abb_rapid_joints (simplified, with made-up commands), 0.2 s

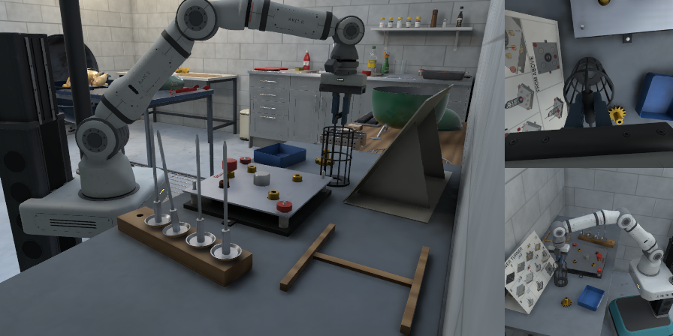R joints -6 37 63 0 81 -61, 698 63 166, 0 1 -100, -92 40 1, 14. Torso joints 377. Base. Camera 565 -950 356, -9 94 -31, 99 10 1
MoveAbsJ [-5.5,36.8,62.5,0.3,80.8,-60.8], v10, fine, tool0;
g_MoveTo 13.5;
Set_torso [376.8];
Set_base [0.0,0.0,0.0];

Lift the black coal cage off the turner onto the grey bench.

MoveAbsJ [-5.5,36.9,62.4,0.3,80.9,-60.7], v10, fine, tool0;
g_MoveTo 33.5;
